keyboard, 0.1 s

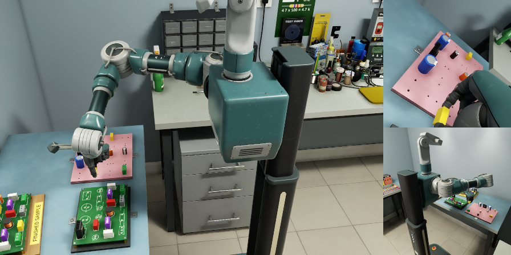R -324 829 963, 0 100 1, -13 -1 99, 11, tips 15 28 124, 16 63 125, 7 44 65, -9 41 57, -21 40 52. Base. Camera 885, 0 56 83, 100 0 0

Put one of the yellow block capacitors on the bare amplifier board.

> d7 f2 s24 x11 middle 0 1 -1 ring -1 1 0
